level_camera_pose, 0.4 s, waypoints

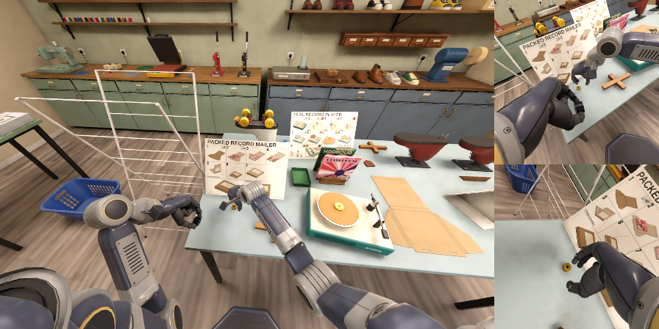R -50 660 429, 1 100 -1, -52 1 85, 38, tips 15 20 125, 24 73 126, 6 73 126, -10 40 66, -22 39 59. L -165 499 263, 40 91 -14, -31 -1 -95, 9, tips 15 -31 124, 15 -65 125, 7 -45 63, -10 -43 55, -22 -42 50. Base. Camera 737, 0 69 73, 100 0 0
R487665357501600499448501585038t500500500i500500500m500500500r500500500l500500500 L459625316540591486469499405009t500500500i500500500m500500500r500500500l500500500 B500500500

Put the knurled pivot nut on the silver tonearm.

R484680364500600500448500585038i500499500 L459625316540591486469499405000t502482494i503517494m500500501l501500500
